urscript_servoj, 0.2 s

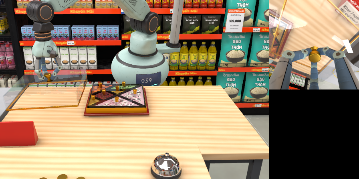R joints 57 43 65 7 67 44, 337 -525 997, 1 0 -100, -23 -97 0, 14, tips 0 -15 144, 14 8 144, -12 7 145. Torso joints 275. Base. Camera 1453 -523 1414, -87 28 -40, 30 95 0
servoj([0.9947, 0.7482, 1.1383, 0.1289, 1.1739, 0.7640])
rq_move(230)
set_thumb([0.000, -0.015, 0.144])
set_index([0.014, 0.008, 0.144])
set_middle([-0.012, 0.007, 0.145])
set_torso([0.275])
set_base([0.000, 0.000, 0.0000])

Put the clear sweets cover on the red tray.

servoj([0.9580, 0.5944, 1.3943, 0.1221, 1.0604, 0.7917])
rq_move(254)
set_thumb([0.000, 0.003, 0.134])
set_index([-0.008, -0.005, 0.129])
set_middle([0.012, -0.008, 0.126])
